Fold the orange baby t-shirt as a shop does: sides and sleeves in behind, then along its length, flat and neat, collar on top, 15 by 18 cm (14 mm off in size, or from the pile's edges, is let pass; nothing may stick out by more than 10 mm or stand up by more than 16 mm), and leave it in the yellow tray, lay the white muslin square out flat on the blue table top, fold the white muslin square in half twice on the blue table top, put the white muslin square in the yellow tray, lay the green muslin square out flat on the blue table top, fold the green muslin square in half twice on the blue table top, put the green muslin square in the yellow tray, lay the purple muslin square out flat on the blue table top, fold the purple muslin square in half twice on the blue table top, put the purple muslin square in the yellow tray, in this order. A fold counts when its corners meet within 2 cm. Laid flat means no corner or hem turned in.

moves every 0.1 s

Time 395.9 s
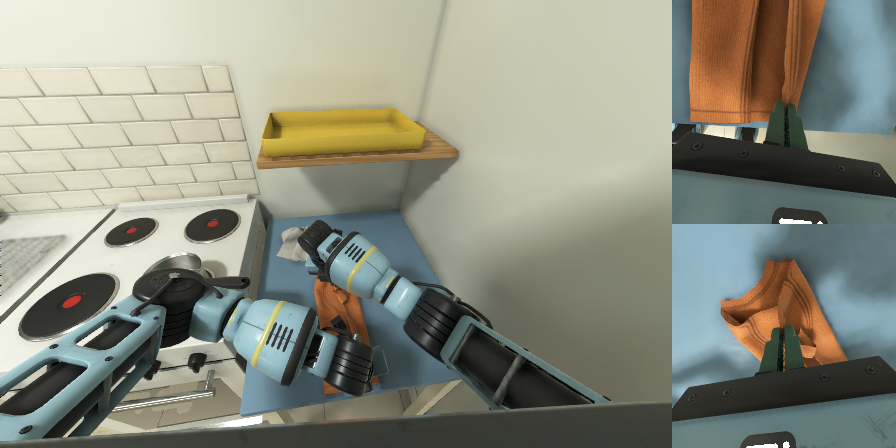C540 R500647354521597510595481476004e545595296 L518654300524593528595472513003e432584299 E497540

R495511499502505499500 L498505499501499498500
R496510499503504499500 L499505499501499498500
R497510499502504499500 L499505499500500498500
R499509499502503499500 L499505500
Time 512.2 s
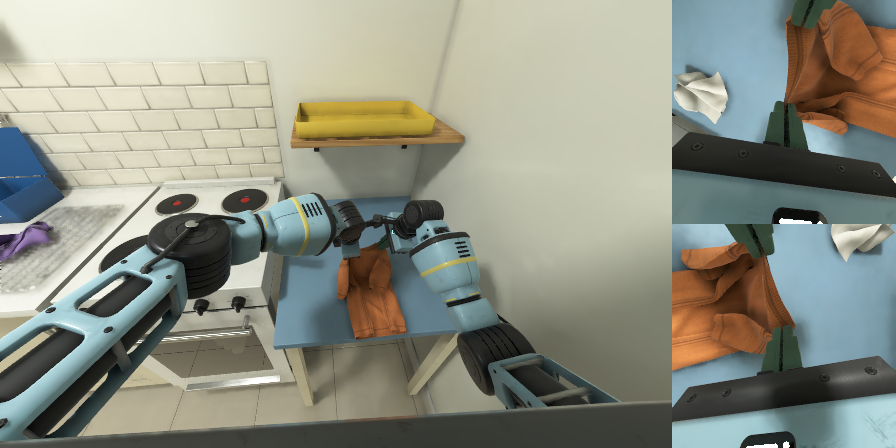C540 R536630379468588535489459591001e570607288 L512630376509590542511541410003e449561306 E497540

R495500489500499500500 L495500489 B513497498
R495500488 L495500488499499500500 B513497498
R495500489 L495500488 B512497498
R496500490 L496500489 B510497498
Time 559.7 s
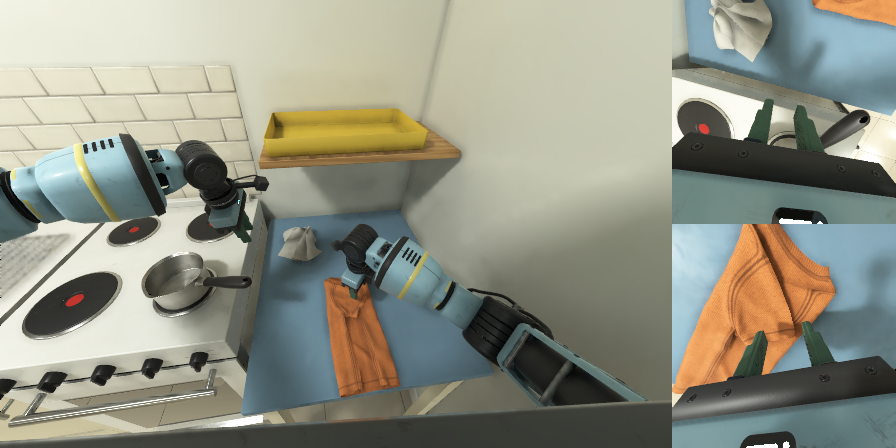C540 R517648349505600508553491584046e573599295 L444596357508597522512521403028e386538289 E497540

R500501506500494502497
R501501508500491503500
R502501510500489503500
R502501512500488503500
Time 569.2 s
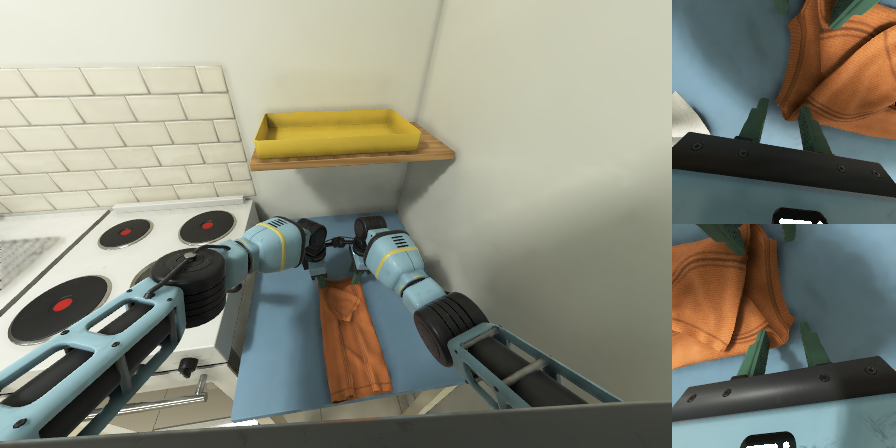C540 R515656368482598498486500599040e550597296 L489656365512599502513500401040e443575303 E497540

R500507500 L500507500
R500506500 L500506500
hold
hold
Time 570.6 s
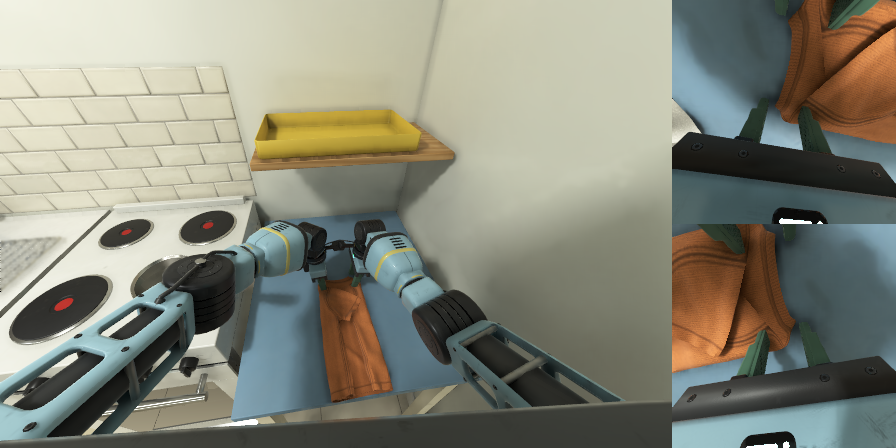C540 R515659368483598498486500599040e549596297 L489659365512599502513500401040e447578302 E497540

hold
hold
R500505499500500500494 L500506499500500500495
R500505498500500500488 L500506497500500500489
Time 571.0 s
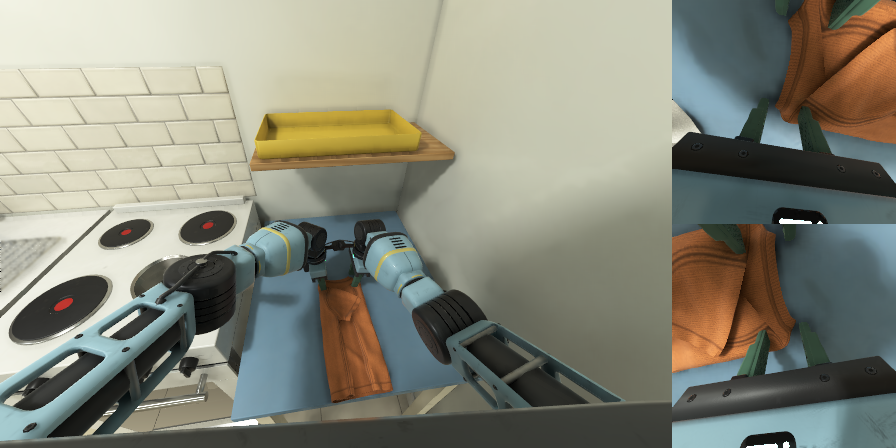C540 R515659368483598498486500599040e549596297 L489659365512599501514500401039e447578302 E497540

R500504497 L500506498
R501505498500500500494 L500506499501500500493
R501505497 L500506497
R501505497500500500493 L499506498501500500494
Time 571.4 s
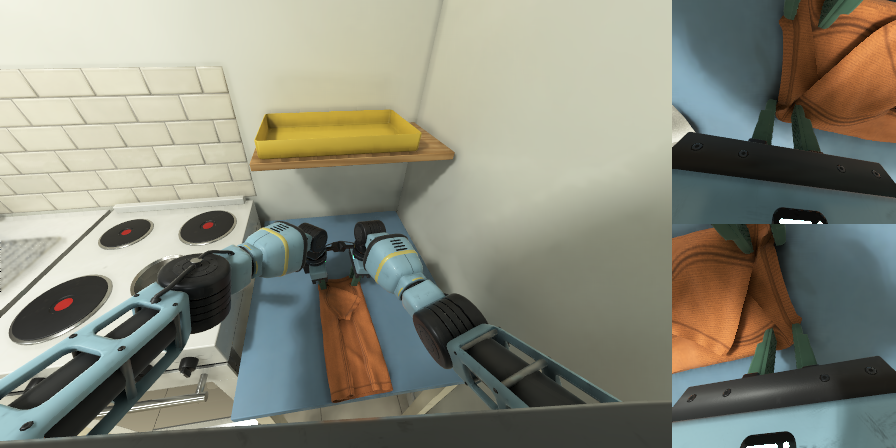C540 R515659367483598497486500599022e550598296 L490659364512599501514500401022e445577302 E497540

R501505497 L500506497
R501505497500500500495 L500506498501500500493
R501505496 L500506497
R501505497500501500496 L499506497500500500497
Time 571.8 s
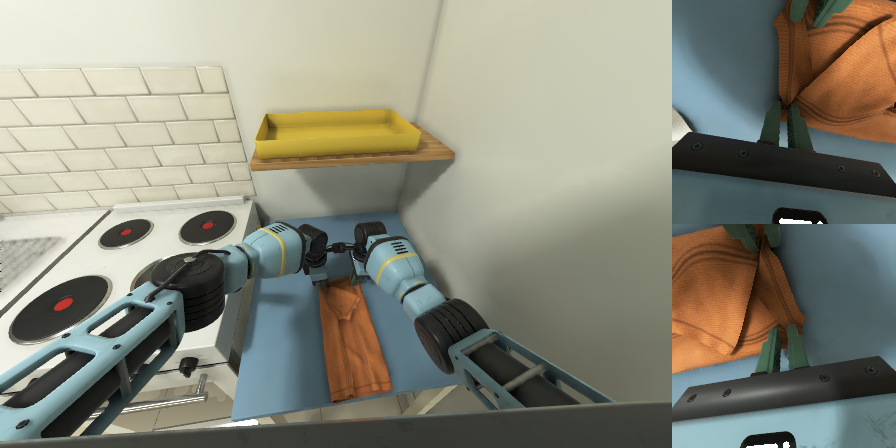C540 R515659366483598498486500599011e551600295 L490659363512599502514500401011e442577303 E497540

R502505496 L500506496
R502505497500500500500 L500506497
R501505496500500500495 L500506496500500500495
R501505495 L500506495e497499501
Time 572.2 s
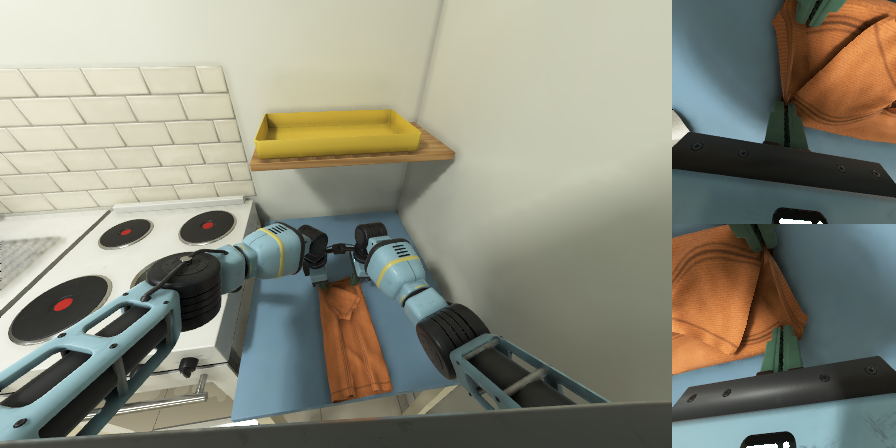C540 R515659364482598498487499599002e552602293 L490659362512599502514500401003e441577302 E497540

hold
hold
hold
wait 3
R501503498 L499505497
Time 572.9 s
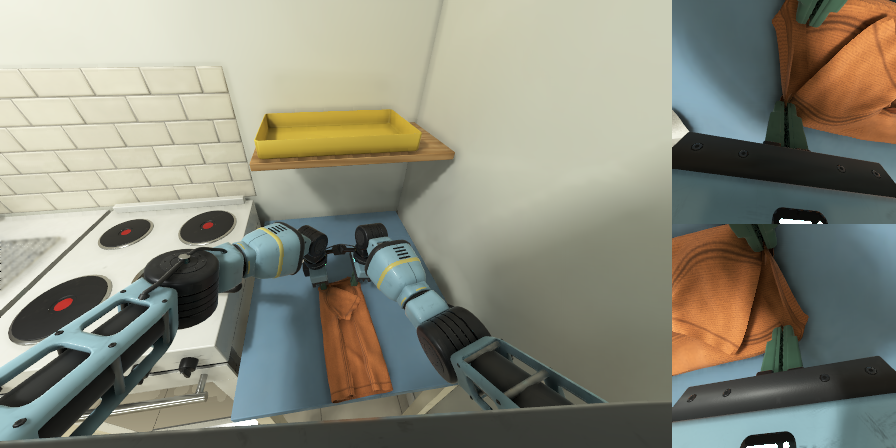C540 R515659364482598499487499599002e552602292 L490659361512599503514501401003e440576303 E497540

R501502498499500500510 L499503497
R501501499499500500504 L500503498
R501501500 L500503499
R500501502
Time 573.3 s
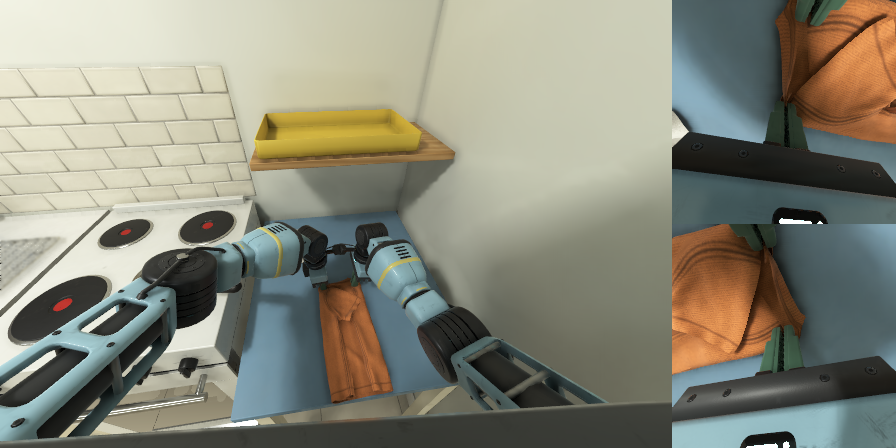C540 R515659363482598498487500599004e552602292 L490659361512599502514501401002e440576303 E497540

R500502503500500500516
R500502504
R499501505500500500520
R499501505
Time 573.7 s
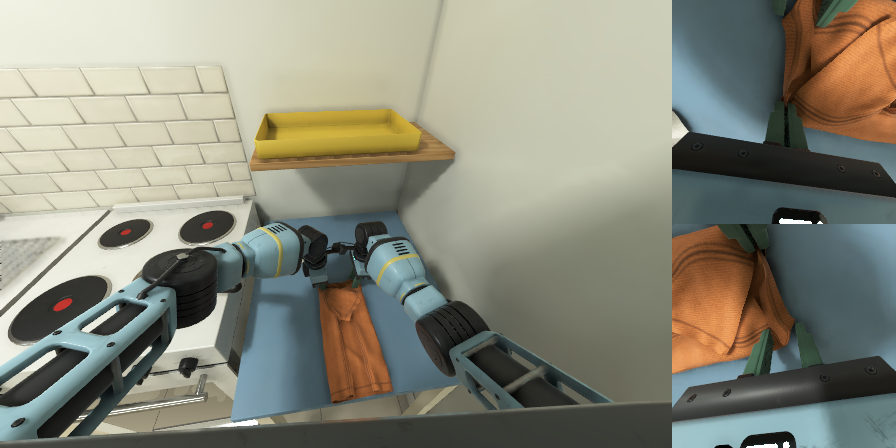C540 R515659366482598498487500599030e551600294 L490659361512599502514501401002e440576303 E497540

R499501505500500500508
R500501505
R500501504500500499503
R500501503
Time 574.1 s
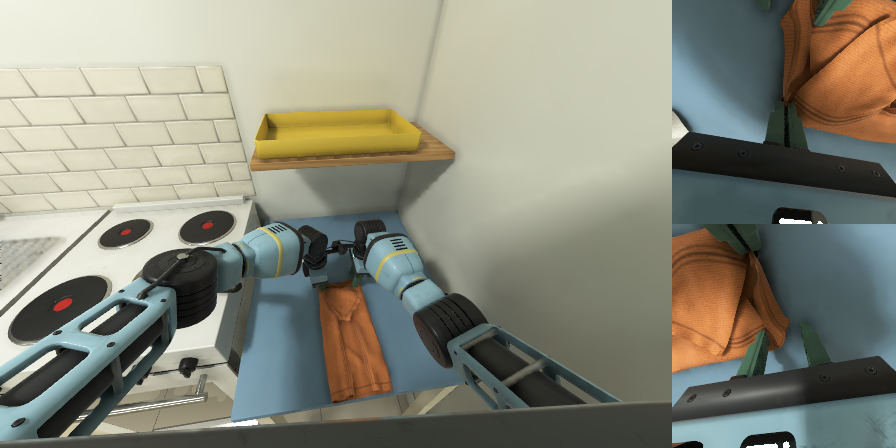C540 R515659367483599498487500599041e550597296 L490659361512599502514501401002e440576303 E497540

R499501502
R499500501499500500500
R499500500499500498500
R499500500499500496500
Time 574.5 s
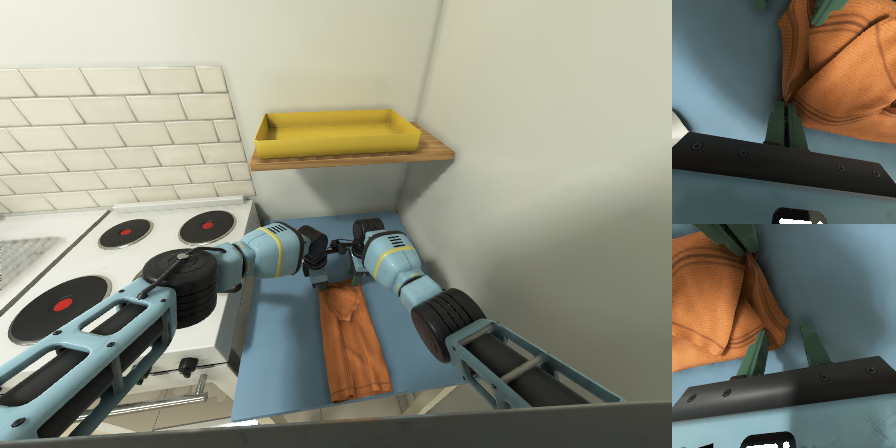C540 R515659368485599497487501599041e549595297 L490659361512599502514501401002e440576303 E497540

R499499500498499495500
R499498500498499494500
R499498499498500494500
R499499499498500496500
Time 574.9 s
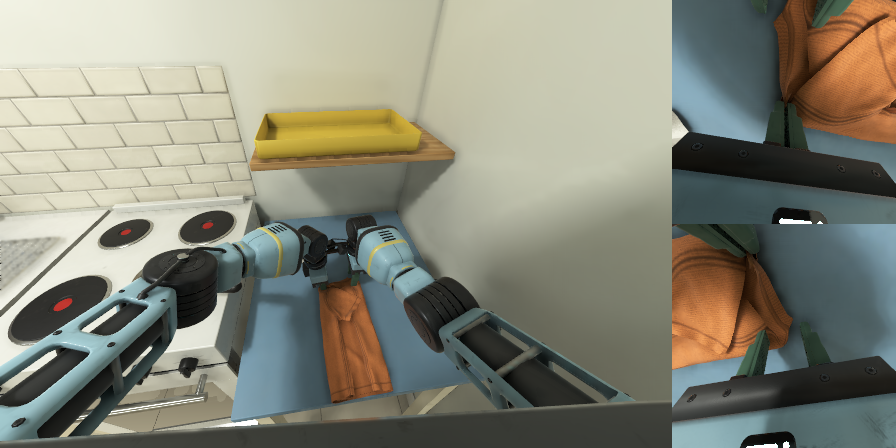C540 R514658368492600495487504599041e545590299 L490659361512599502514500401002e440576303 E497540

hold
hold
hold
hold
R500502500
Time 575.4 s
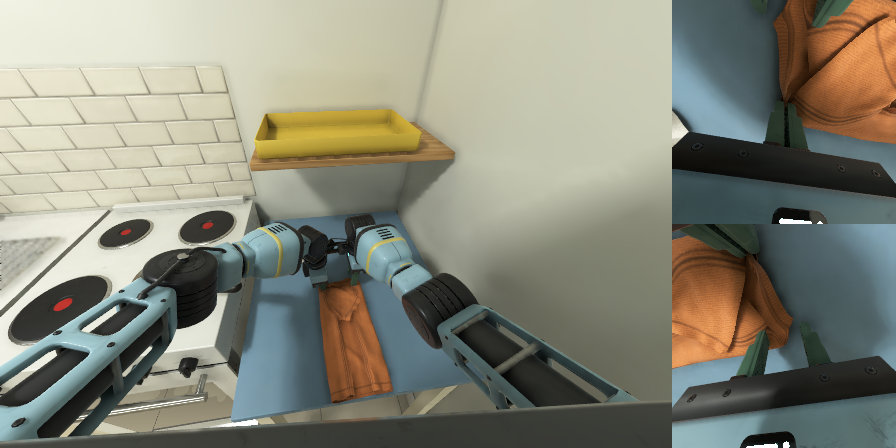C540 R514658368494600494486505599041e544589300 L490659361512599502514500401002e440576303 E497540

R500504500
R500505500
R500506499
R500505500
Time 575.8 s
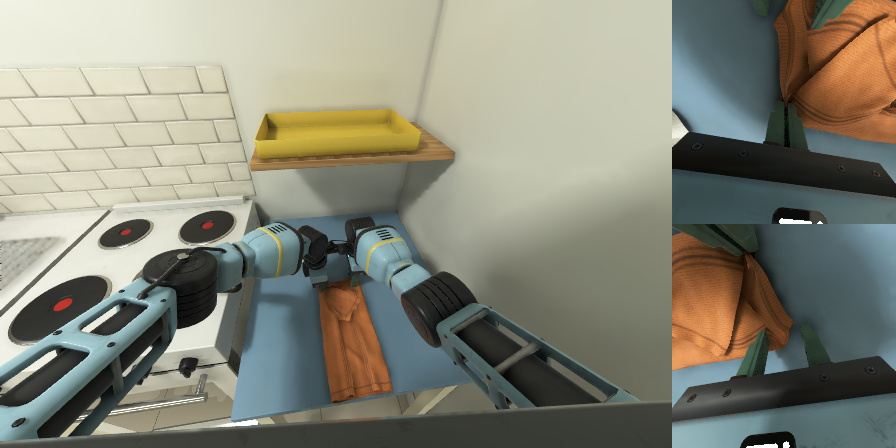C540 R514660368494600494486505599041e544588301 L490659361512599502514500401002e440576303 E497540

R500505500
hold
hold
hold
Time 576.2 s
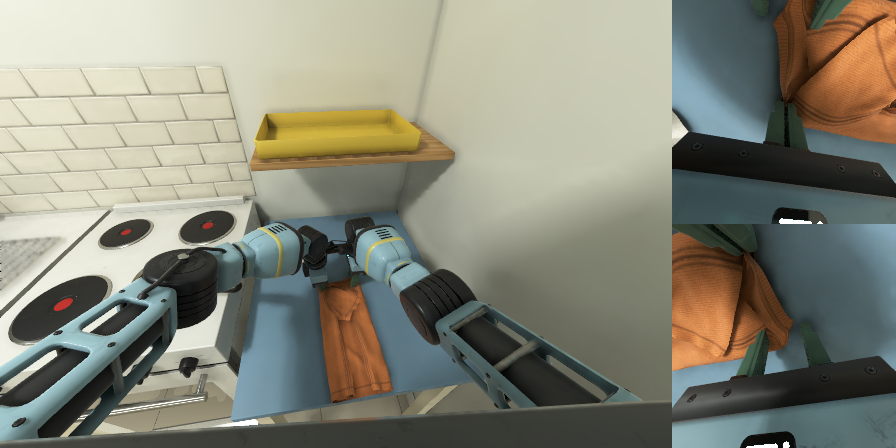C540 R514660368494600493486506599041e543587301 L490659361512599502514501401003e440576303 E497540

R500503498500500500494
R500503497500500500488
R501503497
R501504497501500500492
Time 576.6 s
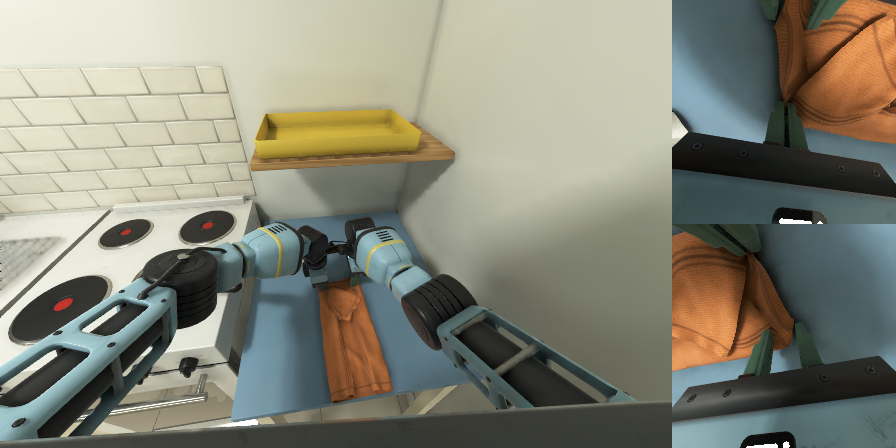C540 R514660367494600493486506599024e544589300 L490659361512599502514501401003e440576303 E497540

R501504496
R501504497500501500495
R501504497
R501504497500500500493
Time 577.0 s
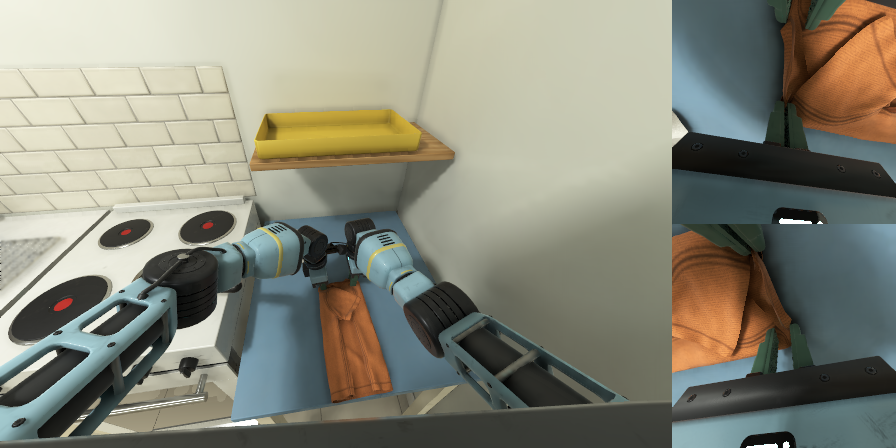C540 R514660366494600494487505599012e545592298 L490659361512599502514501401003e440576303 E497540

R502504496
R502504496500500500496
R502504495
R501505495
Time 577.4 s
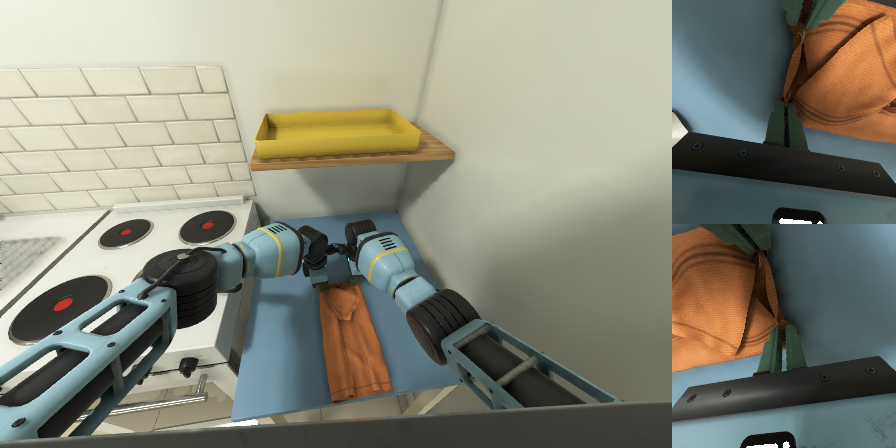C540 R514660364494600495486505599007e547595297 L490659361512599502514500401003e440576303 E497540

R501505495
R502504495
hold
hold
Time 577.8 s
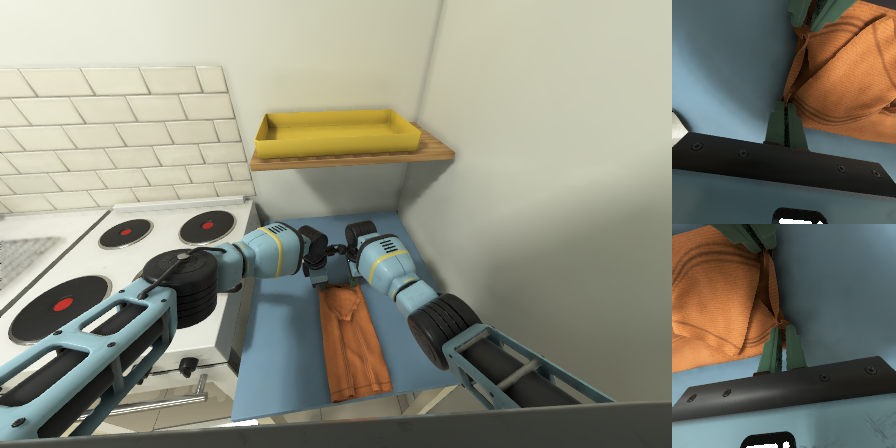C540 R514660363494600495486505599007e547597296 L490659361512599502514500401003e440576303 E497540

hold
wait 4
R502503500501500501500 L499501500501500500500
R502501501503500503500 L499500502503500501500
R502499503506500504500 L499500505506500501500
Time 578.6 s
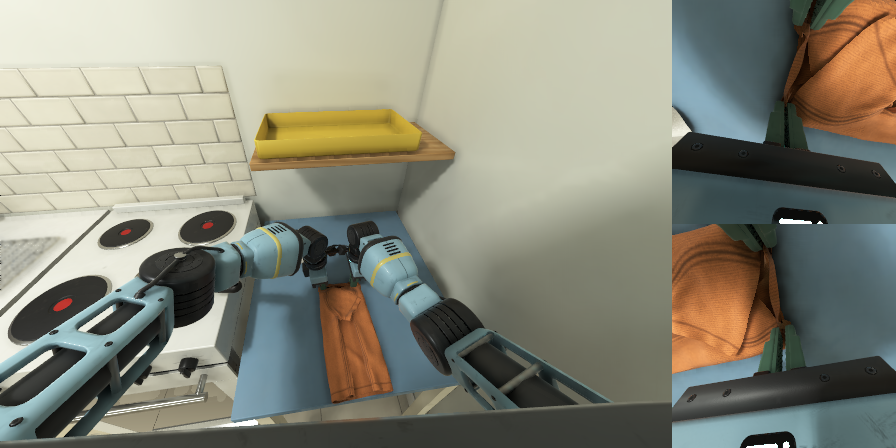C540 R515659364491600498486501599006e549599294 L490659361511599505514503401002e439575303 E497540

R502497505508500505495 L499499508507500501500
R500498510509500507500 L498499512508500501500
R499499514509499507500 L498499515509500501500
R498499516509499505500 L498500514508500501500
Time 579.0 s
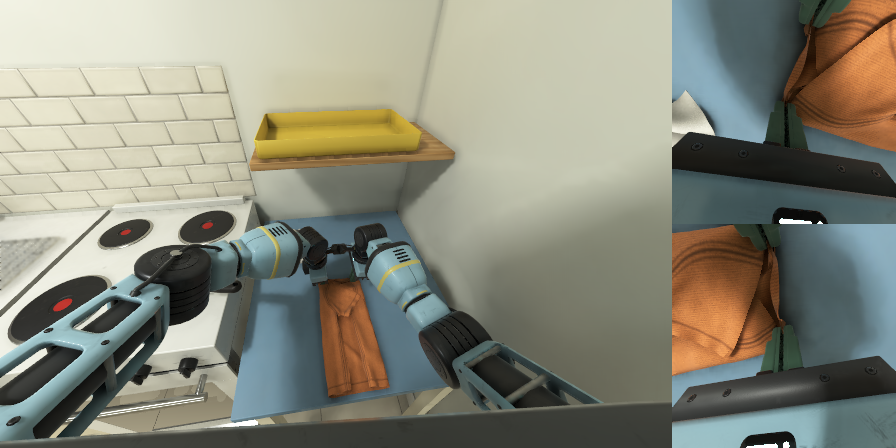C540 R514658368482598511485487598002e553604291 L489658366510598517514516402002e437574303 E497540

R498500515509500503500 L498500512507500501500
R499500513508500502500 L499500510506500501500
R499500510506500501500 L499500507505500501500
L499501504
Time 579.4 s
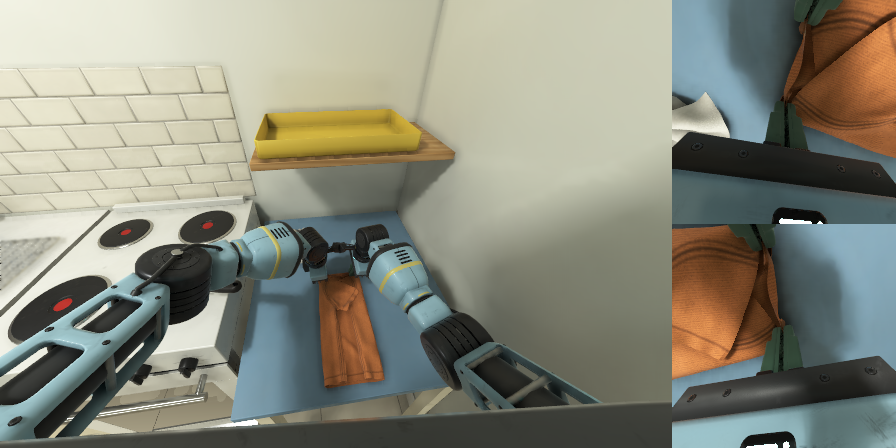C540 R514658373480596520486477596002e554605290 L489657370509597524513523404002e437574303 E497540

R500501502501500500500 L500501501501499500500
hold
L500501500
R500501499
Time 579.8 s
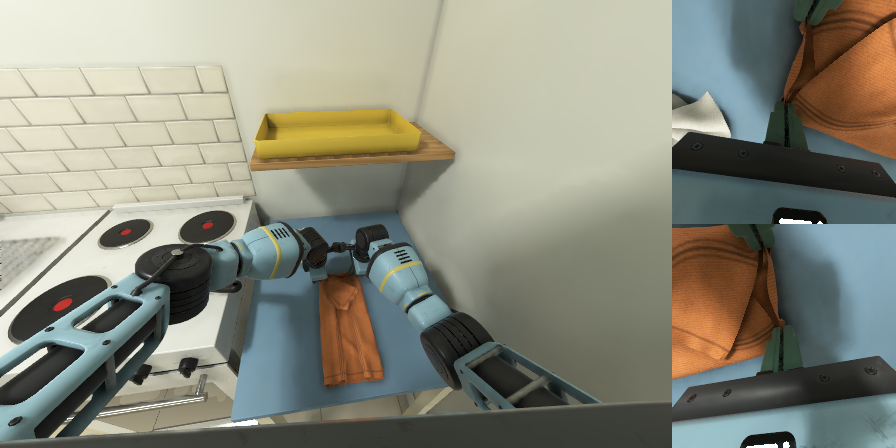C540 R514658374480596521486476596002e554605290 L488657370509596525514524404002e437574303 E497540

hold
R500500499 L500500499
R500497499501500500500 L500497498501501500500
R500494498 L500493498
R501491497502501500500 L500490497501500500500
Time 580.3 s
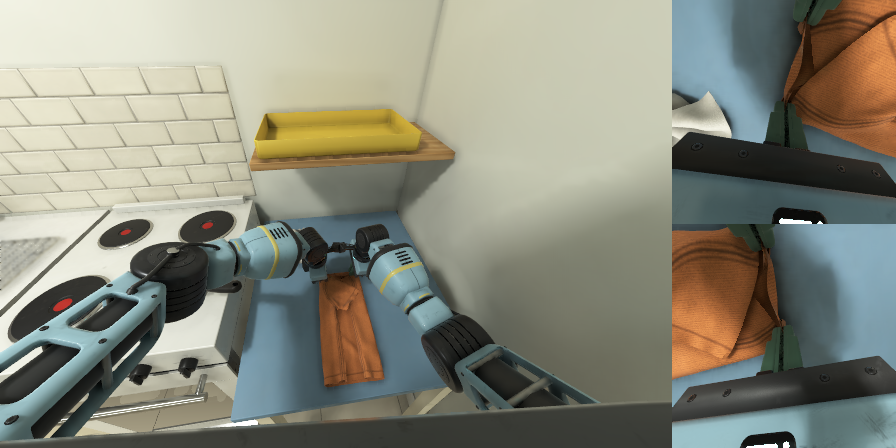C540 R514656373480595522486475596002e554606290 L489656370509596526513525404002e436573304 E497540

R501488496 L501488496502500500500
R501488494502500501500 L501488494502500501500e490486504
R500487493502500501500 L500487493502500501500e490485503
R501487492502500500500 L501486492502501500500
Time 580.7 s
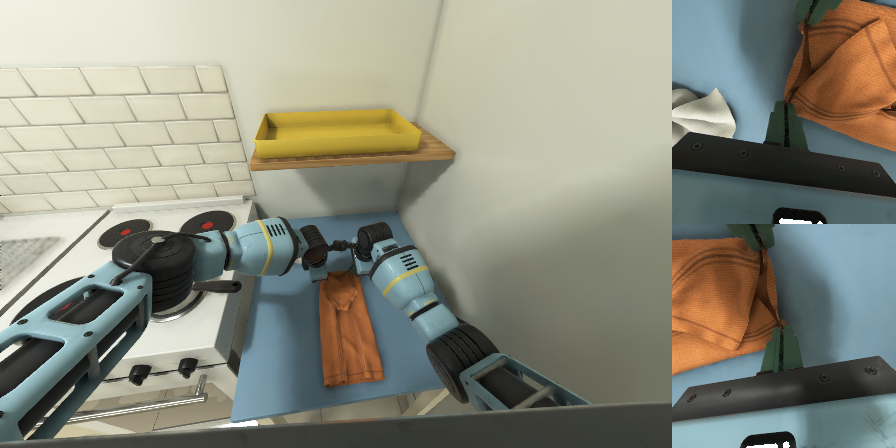C540 R514651371479595524487472595002e556609286 L489651368508595529513528405002e431567305 E497540

R502484491503500500500 L501484491503501500500
R502486488503500501500 L501486488503500501500
R502486485504500501500 L502485486504500501500
R502485484504500500500 L503486484504500501500
